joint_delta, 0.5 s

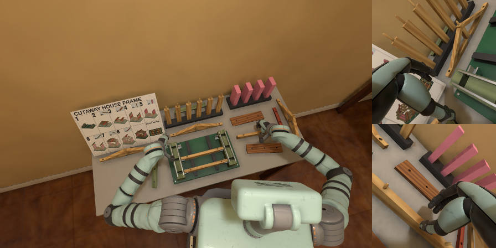R joints 47 47 -51 102 55 -73 65, 529 -153 72, 0 0 -100, 96 29 0, 25, tips 12 20 105, 17 58 106, 3 58 105. L joints -7 56 6 134 67 -88 55, 371 349 128, 0 0 -100, -100 5 0, 67, tips 12 0 105, 18 -79 105, 3 -79 105. Torso joints 252. Base. Camera 22 189 1175, 42 6 -91, 10 -99 -2

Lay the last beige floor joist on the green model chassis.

R466460480432427573468504t500498500i500502500m500502500 L500500500500500500500499t500500500i500500500m500500500 B500500500
